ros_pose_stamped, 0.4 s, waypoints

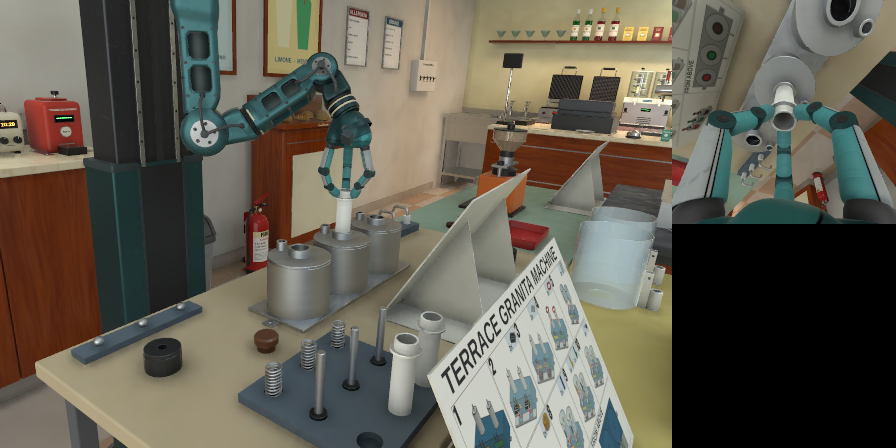R 306 175 1021, 0 0 -100, -100 -2 0, 26, tips 0 -22 152, 19 11 152, -18 11 152. Base. Camera 834 -655 1246, -53 80 -29, 82 56 5
pose: {position: {x: 0.3058, y: 0.1747, z: 1.0212}, orientation: {x: 0.715, y: -0.699, z: -0.002, w: 0.001}}
gripper: {position: 0.0261}
thumb: {thumb_x: 0.0000, thumb_y: -0.0215, thumb_z: 0.1520}
index: {index_x: 0.0185, index_y: 0.0107, index_z: 0.1519}
middle: {middle_x: -0.0183, middle_y: 0.0106, middle_z: 0.1520}
base: {forward: 0.0000, left: 0.0000, turn_left: 0.000}

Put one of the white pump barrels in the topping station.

pose: {position: {x: 0.3051, y: 0.1738, z: 0.9587}, orientation: {x: 0.718, y: -0.696, z: 0.000, w: -0.001}}
gripper: {position: 0.0115}
thumb: {thumb_x: 0.0000, thumb_y: -0.0088, thumb_z: 0.1468}
index: {index_x: 0.0045, index_y: -0.0003, index_z: 0.1438}
middle: {middle_x: -0.0026, middle_y: 0.0013, middle_z: 0.1440}
